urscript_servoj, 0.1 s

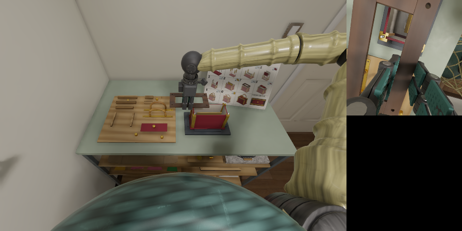R joints 110 50 65 123 96 75 -10, 611 -172 198, 1 1 -100, -99 17 0, 27. Torso joints 705. Base. Head -10 51. Camera 125 -14 727, 62 -11 -78, -17 -99 0
servoj([1.9269, 0.8698, 1.1419, 2.1499, 1.6783, 1.3128, -0.1803])
rq_move(193)
set_torso([0.705])
set_base([0.000, 0.000, 0.0000])
set_head([-0.1733, 0.8891])

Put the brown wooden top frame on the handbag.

servoj([1.9576, 0.9796, 1.1251, 2.1757, 1.6788, 1.3553, -0.2612])
rq_move(255)
set_torso([0.704])
set_base([0.000, 0.000, 0.0001])
